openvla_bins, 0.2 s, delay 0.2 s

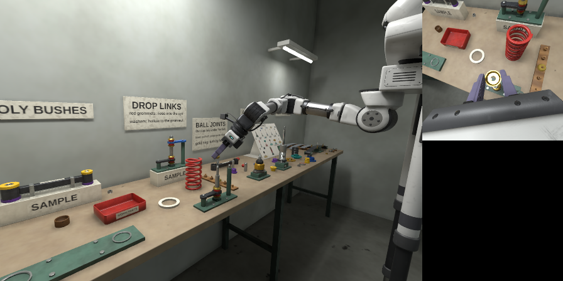R 21 57 801, -64 71 29, 27 -15 95, 33. Base. Camera 1119, 2 -99 -15

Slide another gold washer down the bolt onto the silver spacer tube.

128 132 128 128 128 128 54 128 128 128
